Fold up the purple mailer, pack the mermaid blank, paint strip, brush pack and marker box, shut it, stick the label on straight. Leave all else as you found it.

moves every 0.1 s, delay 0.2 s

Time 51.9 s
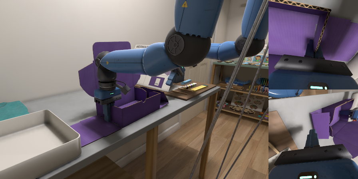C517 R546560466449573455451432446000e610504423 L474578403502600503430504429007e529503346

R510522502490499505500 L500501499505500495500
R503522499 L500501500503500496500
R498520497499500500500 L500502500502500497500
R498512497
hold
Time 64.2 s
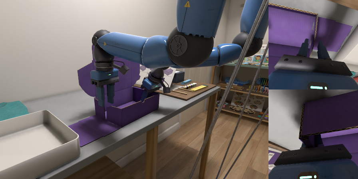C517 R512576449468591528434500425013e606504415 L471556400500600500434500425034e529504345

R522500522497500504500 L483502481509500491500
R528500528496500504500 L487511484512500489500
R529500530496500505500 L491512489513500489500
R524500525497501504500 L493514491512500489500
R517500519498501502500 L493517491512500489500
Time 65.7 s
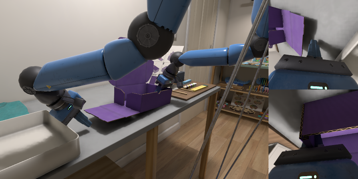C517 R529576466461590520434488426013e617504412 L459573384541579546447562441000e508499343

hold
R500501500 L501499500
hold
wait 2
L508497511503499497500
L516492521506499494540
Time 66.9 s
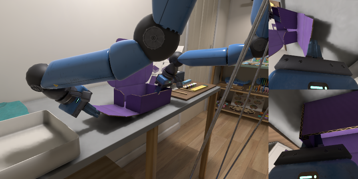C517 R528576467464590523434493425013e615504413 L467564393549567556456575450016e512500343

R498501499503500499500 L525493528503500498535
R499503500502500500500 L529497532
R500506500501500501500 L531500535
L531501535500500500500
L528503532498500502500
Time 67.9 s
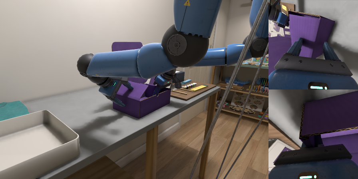C517 R528576467469591528434500425013e615504413 L493560422547570553453571447072e529504344

L502506503485500512497
L501507503486500512500
L500509502486500513490
R500506500 L498513500485500513500
L498518499485500512490
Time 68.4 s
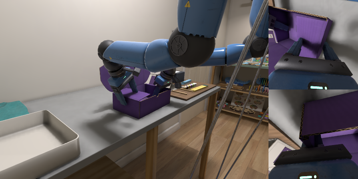C517 R528576467468591528434500425013e615504413 L495563424527591531440541432064e531504346

L497522498486500512500
L497524498488500512490
L496520498494500514500
L496514500501500516500
L496507501507499516500
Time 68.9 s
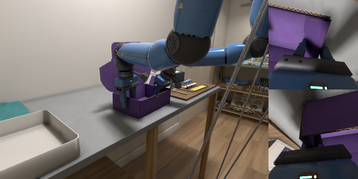C517 R528576467468591528434500425013e615504413 L493572423503600507434507425044e531503350

L496501503511499514460
L494499501512500513460
L493498501512500513490
L493498499509500511490
L493498498505500508490
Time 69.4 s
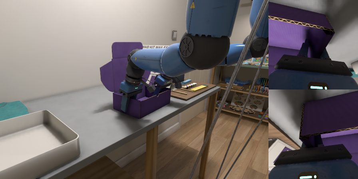C517 R528576467468591528434500425013e615504413 L491575423478596520434501425029e537504340

L493499497502500505475
L494500496
L495500496
hold
L498500499
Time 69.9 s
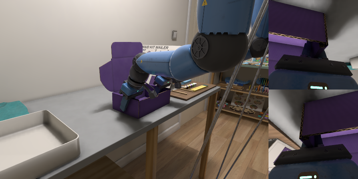C517 R528576467468591528434500425013e615504413 L488574422468590530434501425014e540504334

hold
hold
L498505499499500500508
L498509500
L499513500
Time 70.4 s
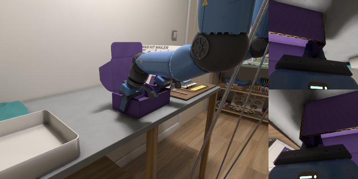C517 R528576467468591528434500425013e615504413 L488574421468590529434501425013e540504334

L499517500
L498517500500499500508
L498513499498499500514
L497512498494500505500
L495511496491500509500
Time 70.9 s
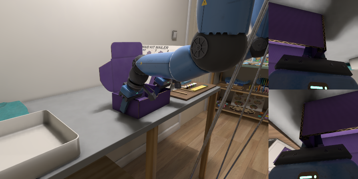C517 R528576467468591528434500425013e614504413 L488576421468590529434500425014e539504335

L496510498494499507500
hold
hold
R499505502501500501521 L498506505506499498506
R498503503 L498502508510499494500
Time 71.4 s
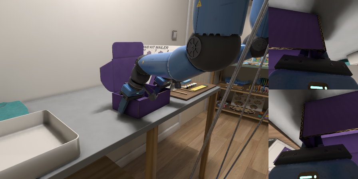C517 R528576467468591528434500425013e614504413 L487576420462590520434488426028e538504337

R498501503 L497499507508499496500
R499498502 L497498504
R499493501 L498493501
R499485501 L499484500
R500469500 L500468499
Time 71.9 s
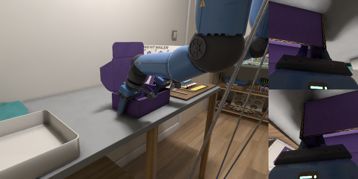C517 R527576467468590528434500425030e615505413 L487576422468591528433500425034e539505335

R501456499500500500500 L500455499500500500536
R501452500 L498450498499501501500
R501452504500500499540 L494453495499503503500
R502455513499499499540 L486465489497507506500
R504458522498499499540 L478478482495511509500
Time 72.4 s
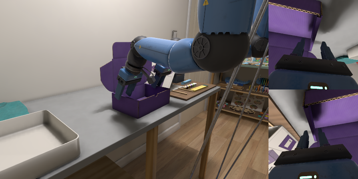C517 R527555468468590529434500425034e616504412 L486554421467590529433499426070e540504333

R506461527498499499540 L475485479495513510500
R506463529497498499540 L475488479495513511500
R505464531497498498536 L475490478495513511500
R504464534498500498500 L475489478495513511500
R501467536498501498500 L475489479496513511500
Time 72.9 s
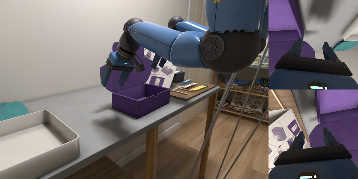C517 R530534479468592525436498423073e609504418 L475543412459586530421482442070e543504329

R498470537497502497500 L475489479496513511500
R495472538497503497500 L475488479495513512500
R493473540497504497500 L475487479495513512500
R492474540497505496500 L475485479495513511500
R490475540497506496500 L476483478495512511500
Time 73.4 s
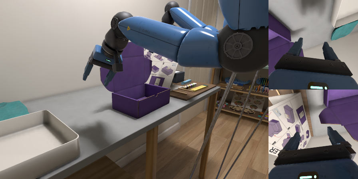C517 R530516499472594520434497425094e593499436 L461537400450579534415461466070e549503327

R489477541497507497500 L476482478495512512500
R488478541497507497500 L476480478495513511500
R488479541498507496500 L475478478495513511500
R487479542498507496500 L475476477495513512500
R486479542497506497500 L476473477495513511500
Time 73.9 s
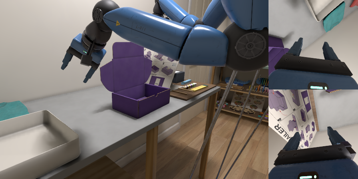C517 R523501525482597516425497434094e576481462 L446526387443571542421439494070e551503332

R487479541498507497500 L476471477495512511500
R488481538498507497500 L477471478495511511500
R488482536498506497500 L479470480495511510500
R491487525499504498500 L479468479495511510500
R496494510 L477465477495512511500
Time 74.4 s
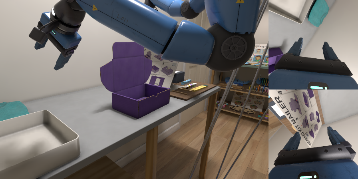C517 R516490547491599512417499445094e566453480 L433511374440562550437425517070e540504337

L476463475495512511500
R500500499 L476463475495512511500
L483473482497509508500
L493488492
hold
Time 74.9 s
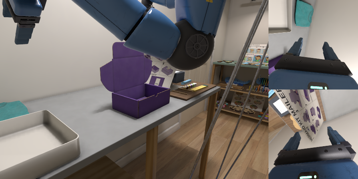C517 R515488552492599512415500447094e565448482 L421493363440555558458417536070e523503335

hold
hold
hold
hold
R500499499
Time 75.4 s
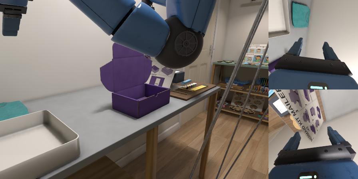C517 R515488552492599512415500447094e565449482 L419490361440554559461416538070e520502334

R500499499
hold
hold
hold
L500500500 B500497501
